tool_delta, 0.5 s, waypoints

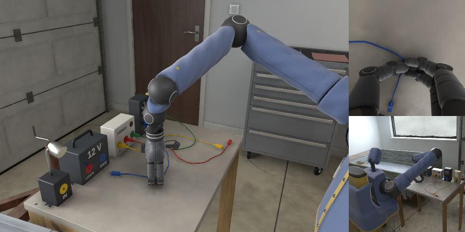R -57 662 884, 0 100 1, 7 1 -100, 0, tips 0 -8 159, 15 5 160, -15 5 160. Base. Camera 667, 1 42 91, 100 -2 0

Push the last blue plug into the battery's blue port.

R500500498500500500526t500481500i500520499m500520500 B500500500
